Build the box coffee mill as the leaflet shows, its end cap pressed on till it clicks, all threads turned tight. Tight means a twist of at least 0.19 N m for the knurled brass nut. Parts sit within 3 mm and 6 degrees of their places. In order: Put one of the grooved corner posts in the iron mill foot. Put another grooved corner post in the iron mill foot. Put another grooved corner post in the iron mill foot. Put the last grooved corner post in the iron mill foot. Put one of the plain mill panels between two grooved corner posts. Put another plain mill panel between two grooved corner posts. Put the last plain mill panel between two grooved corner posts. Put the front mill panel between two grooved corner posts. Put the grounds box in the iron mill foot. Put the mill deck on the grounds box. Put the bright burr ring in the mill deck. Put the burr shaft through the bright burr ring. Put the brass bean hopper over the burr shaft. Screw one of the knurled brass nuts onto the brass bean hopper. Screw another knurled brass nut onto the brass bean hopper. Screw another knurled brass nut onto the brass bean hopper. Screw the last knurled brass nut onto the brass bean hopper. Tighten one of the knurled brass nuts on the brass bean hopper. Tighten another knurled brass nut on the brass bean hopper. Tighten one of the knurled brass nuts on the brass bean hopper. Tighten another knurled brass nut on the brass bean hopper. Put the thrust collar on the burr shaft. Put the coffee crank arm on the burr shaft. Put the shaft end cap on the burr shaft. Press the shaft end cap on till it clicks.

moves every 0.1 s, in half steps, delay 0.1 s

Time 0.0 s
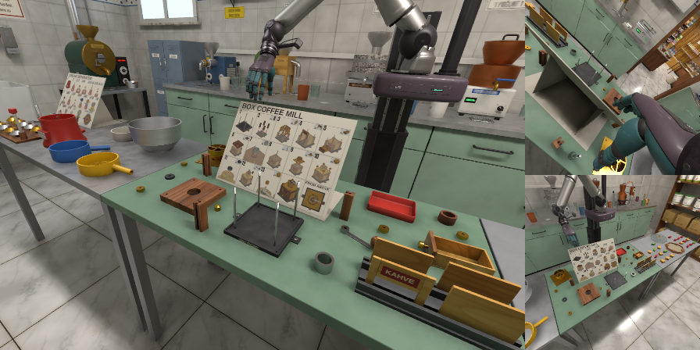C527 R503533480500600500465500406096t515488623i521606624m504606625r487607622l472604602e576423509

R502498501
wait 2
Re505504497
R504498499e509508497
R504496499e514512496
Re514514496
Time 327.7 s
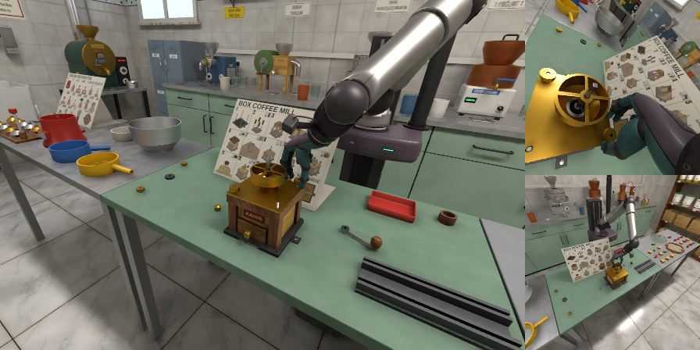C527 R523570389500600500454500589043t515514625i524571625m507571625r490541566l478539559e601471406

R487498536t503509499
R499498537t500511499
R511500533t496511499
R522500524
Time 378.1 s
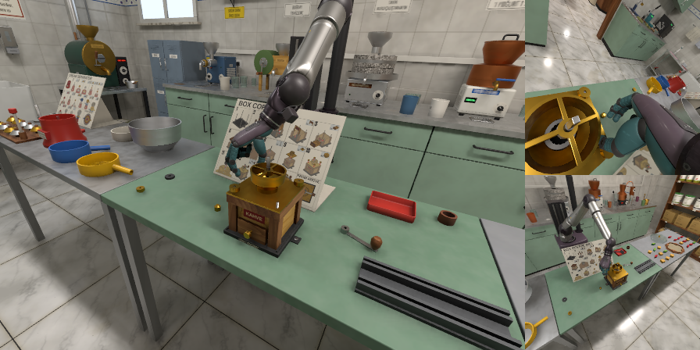C527 R492571398500600500401500488033t524523624i524572625m507572625r490541566l479539560e552467470

R512498535t490501500
R523500526t492497500
R530500512t494494501
R531500502t497493501
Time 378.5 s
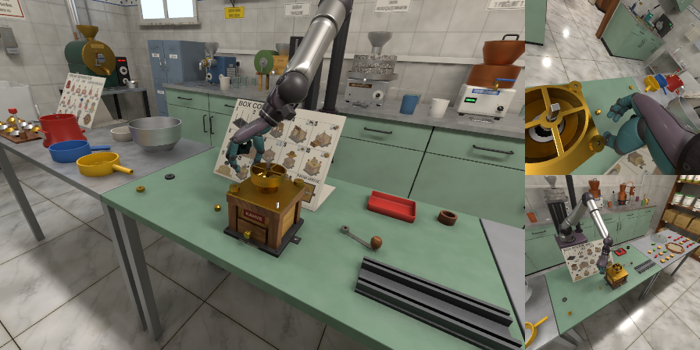C527 R494570404500600500401500488027t512530623i524572625m507572625r490541566l479539560e554466473

R526500490t500492501
R523500482t503493501
R514498483t505495501
Rt507497501
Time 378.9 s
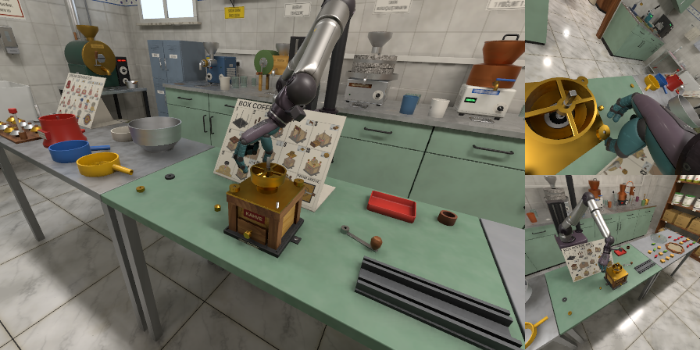C527 R499571402500600500401500488036t508521624i524572625m507572625r490541566l479539560e556467473

Rt506500501
Rt505501500
Rt504503500
hold
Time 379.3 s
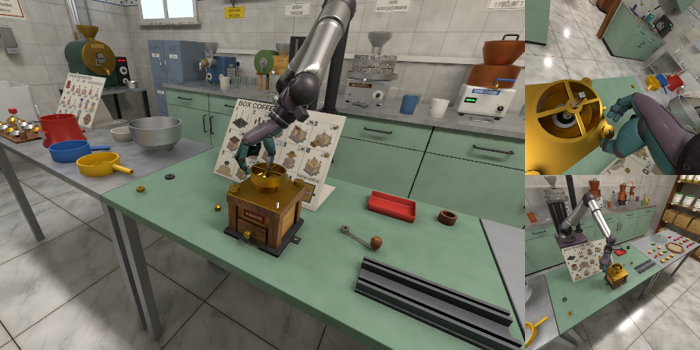C527 R499570401500600500401500488038t517518625i524572625m507572625r490541566l479539560e556467473

Rt501504500
R497498497t500505500
R494498487
R487500481t500506499
R478500483
R470498488t501508499
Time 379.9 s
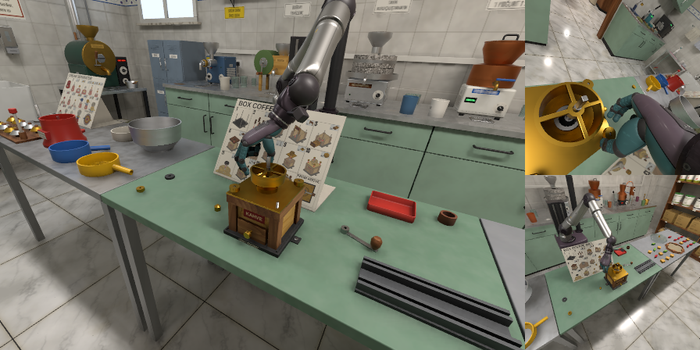C527 R499571398500600500401500488039t515517625i524572625m507572625r490541566l479539560e555468471

R465498499t500510498
R465498510t498511498
R470498522t496511498
R482498530t494506499
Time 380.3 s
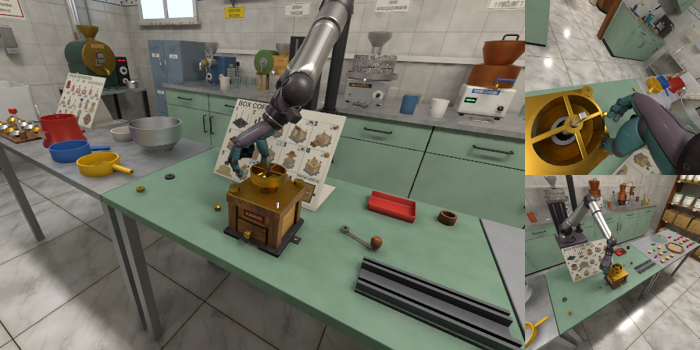C527 R494571397500600500401500488033t521524624i524572625m507572625r490541566l479539560e553468470

R493498534t492503499
R509498530t494499500
R519498525t497496501
R526498517t500494501
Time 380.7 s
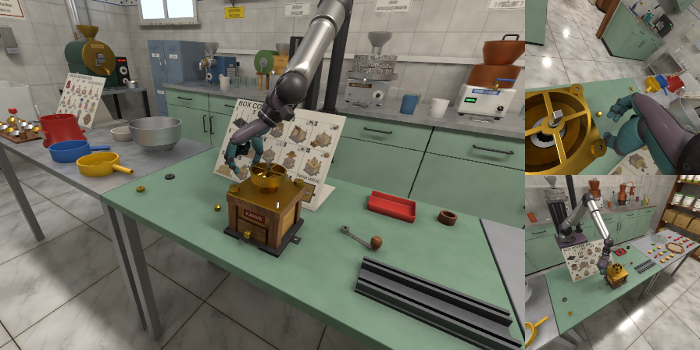C527 R493570403500600500401500488027t513529623i524572625m507572625r490541566l479539560e554466472

R529500507t502493501
R529500495t502492501
R526500483t503492502
R519498474t505493502
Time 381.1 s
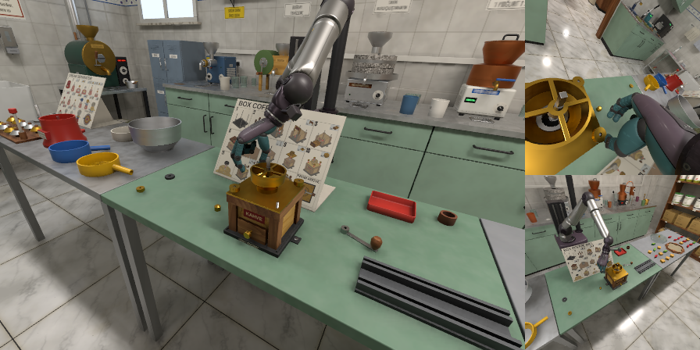C527 R497571404500600500401500488032t511524623i524572625m507572625r490541566l479539560e556466473

R505498470t507495501
R490498474t507499500
R477498480t504502500
R472498489t502504500
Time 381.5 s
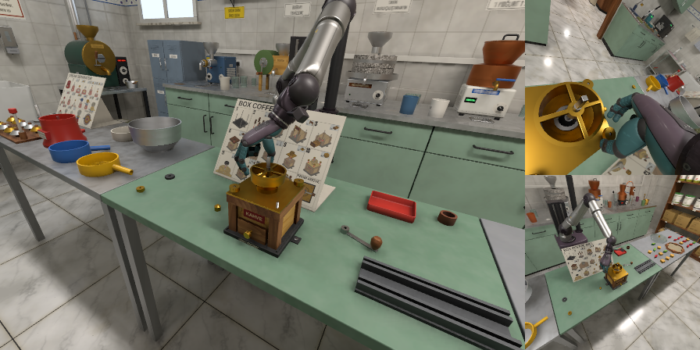C527 R498571398500600500401500488041t517516625i524572625m507572625r490541566l479539560e555468471

R467498498t500506500
R470498509t499509499
R471498520t497510499e484492503
R480498529t494509499e489488509
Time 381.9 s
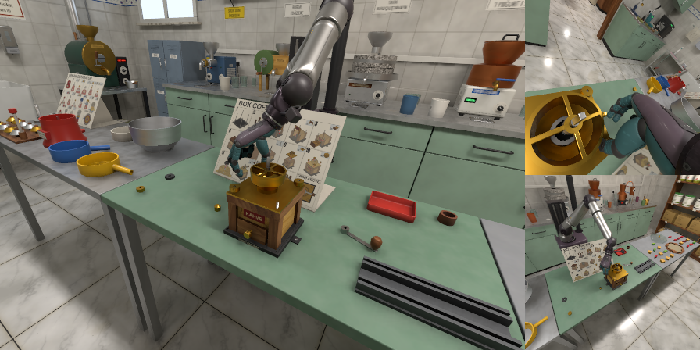C527 R494570397500600500401500488038t522519625i524572625m507572625r490541566l479539560e553468470

R493498536
R507500536t489504499
R520500529t492499499
R528500517t494496500
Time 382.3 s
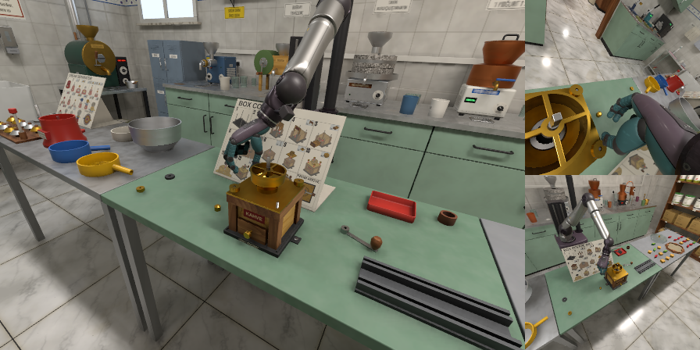C527 R492570403500600500401500488027t515529623i524572625m507572625r490541566l479539560e553466472

R532498506t497494501
R529500495t499494501
R524500485t502494501
R516500482t504495501
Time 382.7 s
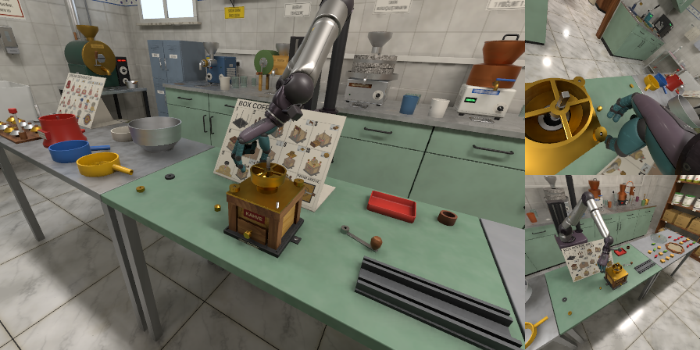C527 R498571403500600500401500488033t509524624i524572625m507572625r490541566l479539560e555466473

R511498487t506496501
Rt508499501
Rt506501500
Rt505503500
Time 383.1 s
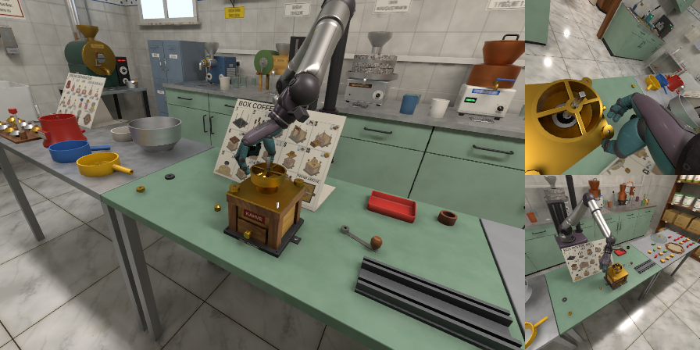C527 R500571401500600500401500488039t514518625i524572625m507572625r490541566l479539560e556467473

hold
R497498497t502504499
R493498489t501504499
R487498483t500505499
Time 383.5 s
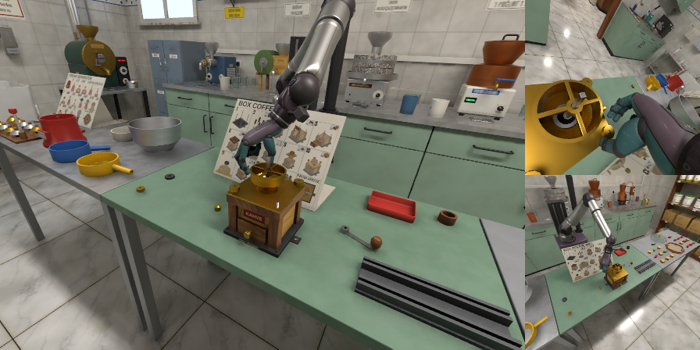C527 R499570400500600500401500488038t517518624i524572625m507572625r490541566l479539560e555467472

R476498482
R470498488t500507499
R465498499t499509499
R467498511t498510499
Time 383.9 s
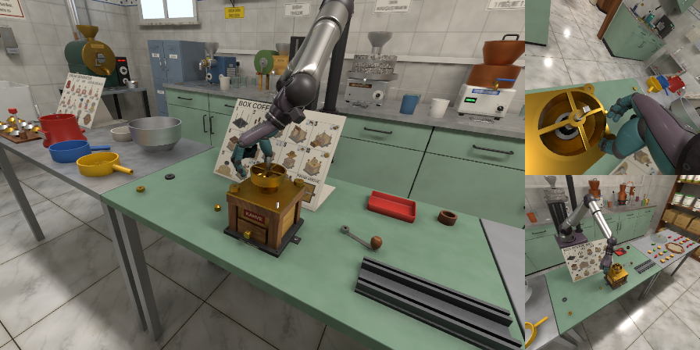C527 R496571397500600500401500488040t519517625i524572625m507572625r490541566l479539560e553468470

R471498520t496511499
R478498531t493508499
R483498541t490507499
R499498542t492501500
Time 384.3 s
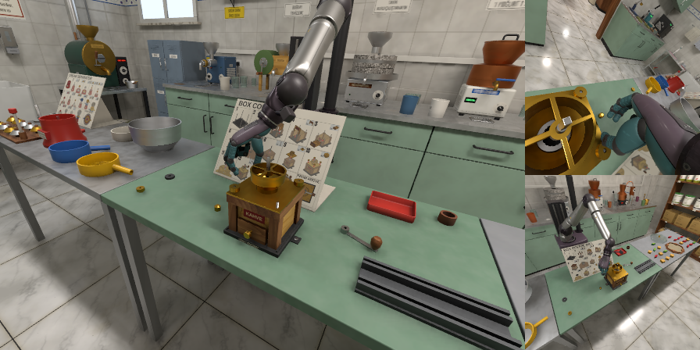C527 R491570401500600500401500488028t515528623i524572625m507572625r490541566l479539560e552467471

R519500533t498497500
R535500522t502494501
R541500509
R540498492
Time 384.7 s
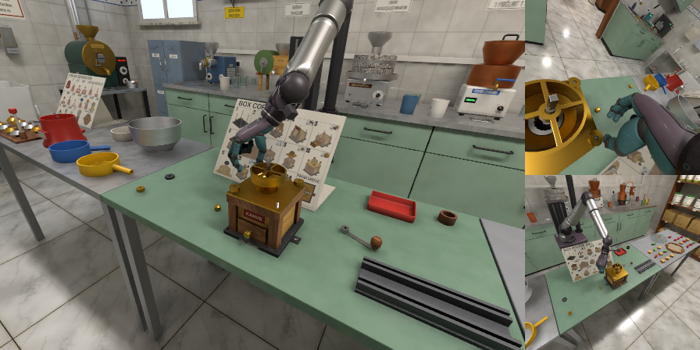C527 R496571405500600500401500488033t514524624i524572625m507572625r490541566l479539560e555465474

R534498479
R522498476t501499500
R512498483
hold
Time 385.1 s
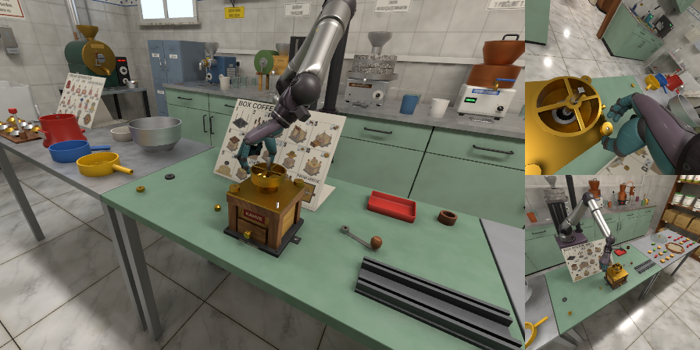C527 R501570401500600500401500488034t515522624i524572625m507572625r490541566l479539560e557466473

hold
hold
R505498504
R510498503500492500500t500507499i500497500m499497500r500500499l500500499
R510498503500456500500t500502500r500499500l500501500
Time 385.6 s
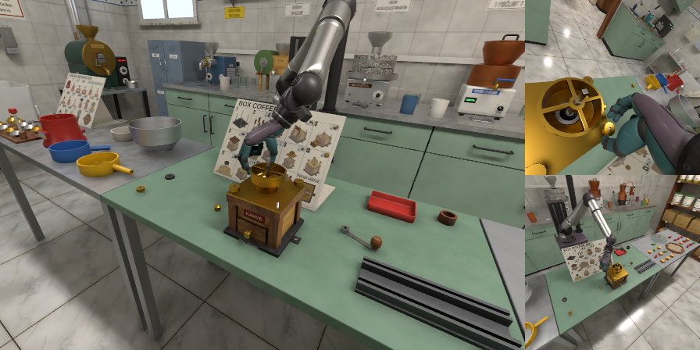C527 R502570401500600500401500487033t515523624i524571625m507571625r490541566l479539560e557466473

R505498504500420500500t501509498i499496499m500496499r500500499l500500499
R501496504500426500500t500498500i500501500m500501500r500500501l500500501
R501496504498456499500t500506499i500497500m500497500r500500499l500500499
Rt501510498i500495499m500495499r500500497l500500497
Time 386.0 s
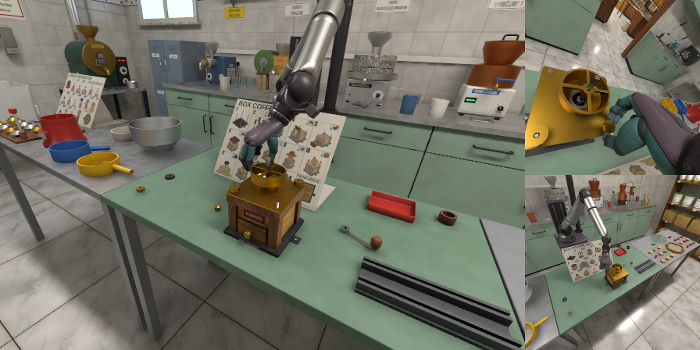C527 R502570401500600501413500451027t515527623i524569625m506569625r490540566l479539559e552461479

Rt501513497i499493499m500494498r500500497l501500497
Rt500494502i500502501m500502501r500500501l500500501
Rt500499501i500501501m500500501
R497500501t501511497i500495499m500494499r500500501l500500501
Rt502526490i499487496m499486495r500500497l501500497
